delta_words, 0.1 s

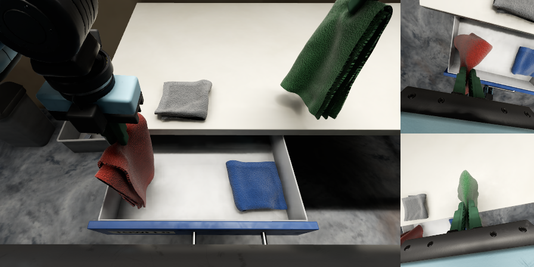R 277 143 367, -1 93 37, 100 0 1, 8. L -146 281 182, -6 100 0, 100 6 -1, 8. Base. Head 0 56. Camera 1207, 0 83 56, 100 0 0

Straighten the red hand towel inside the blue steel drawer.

R right 0 close 4 L left 8 up 32 tipright 1 close 4 B500500500 E500500
